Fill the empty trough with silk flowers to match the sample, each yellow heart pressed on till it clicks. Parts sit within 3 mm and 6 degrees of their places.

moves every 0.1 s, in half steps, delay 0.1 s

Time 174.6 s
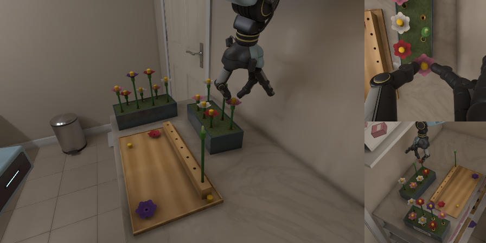C530 R544564401497597526598497520021t500476675i530621661m500521678r470618663e459462314

R504488480
Rt500504500m500496500r500504496
Rt500504500m500496500
R500500500t500504500m500496500
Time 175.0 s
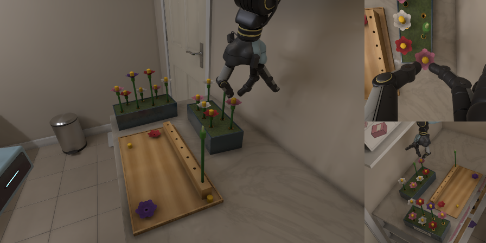C530 R544562399497597526598497520012t500481675i530624658m500516678r470621661e459461313

Rt500504500m500496500
Rt500504500m500496500
Rt500504500m500496500
Rt500504500m500496500
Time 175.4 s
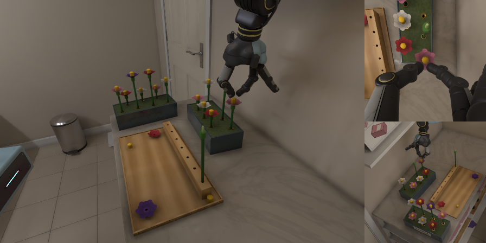C530 R544562399497597526598497520002t500486675i530624658m500511678r470620661e459461313

Rt500504500m500496500
R500502506t500504500m500496500
R501504513t500501500i500501499m500497499
R500508515t500513494i500498502m500479490r500501499
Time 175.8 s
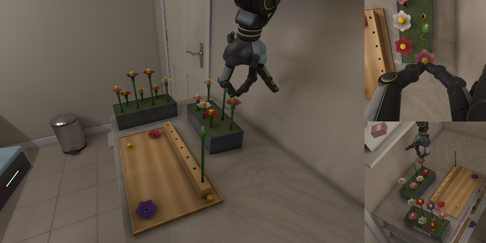C530 R544563400497597526598498520000t500488676i530623658m500509678r470620661e459462314

R501510511t500507497i500490508m500488495r500492507
R500510506t500502499i500490508m500496498r500491507
R499512504m500497499r500495503
R498516501t500501499i500501499r500499500
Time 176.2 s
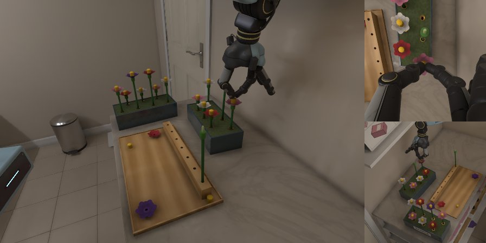C530 R544565402497597526598498520000t500489675i530611668m500508678r470612668e460463315

R498524499t500503499i500505497m500495498
R499534498t500504499i500507495m500493497r500499500
R498544499i500506495r500501499
R500550500r500502498
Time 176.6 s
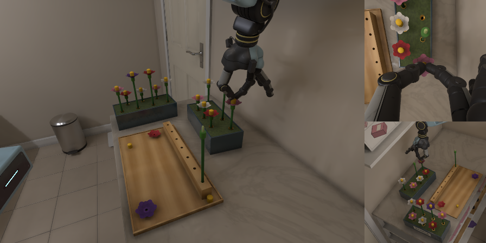C530 R544566402498596527598496520000t500490674i530616664m500509677r470611667e460463315

R500552500r500503498
R500552500i500499501r500503498
R498552499
hold
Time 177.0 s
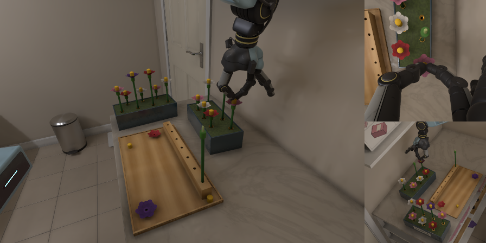C530 R544566402499596527598496520000t500491674i530617664m500511677r470615665e460463315

Ri500501499m500490498
hold
R498542499
R497526497i500499500
R497514497
R499506498
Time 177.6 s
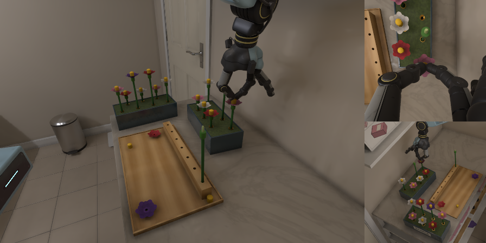C530 R544566401498596526598496520000t500490674i530616664m500510677r470615664e460463315

R500502500
R500500500
R500494500t500504499
R501490498
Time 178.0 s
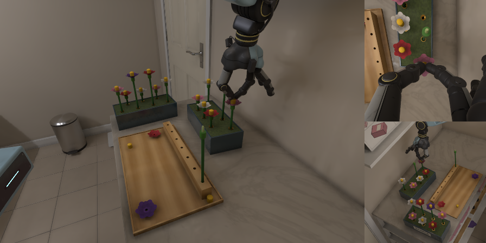C530 R544565401497597526598497520000t500489675i530616664m500509678r470615664e459462315

R499486498t500501499i500501499m500495498r500502499
R498486499t500494500i500505496m500505500r500506496
R500490500t500487500i500507495m500513500r500508494
Rt500487500m500515500r500507494
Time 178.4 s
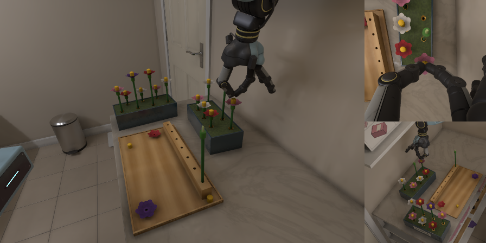C530 R543563401497597526598497520001t500486675i530618662m500510678r470620661e459462315

Ri500505496
Ri500502498
Rm500501500
R497490495t500496500m500503500
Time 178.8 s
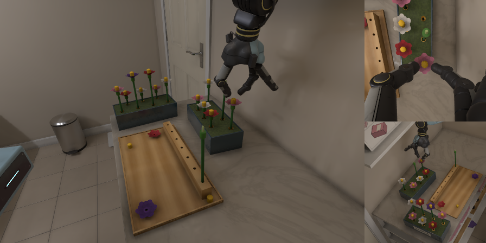C530 R544562401497597526598497520025t500475675i530624657m500523678r470623658e459462315

R493478490502498501500t500493500m500506500
R478478475502494501500t500490500m500510500
R465492457504490501500t500489500m500511500
R450502440504484501500t500488500m500511500
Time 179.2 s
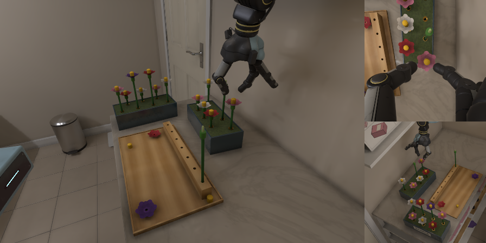C530 R540559397496596527597497523040t500468676i530624657m500531678r470623658e455457310

R439508429501478502500t500491500m500509500
R429512428499474502500m500505500
R427516429496470501500e462468450
R425522433496468501500
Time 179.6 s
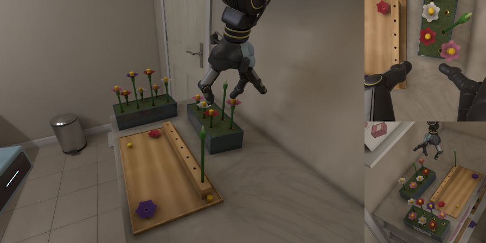C530 R526561383492596527592497539059t500458676i530624657m500540678r470623658e446449298

R426534437496468501500
R425540441496468499500
R425542441496466499500
R425544441496466499500
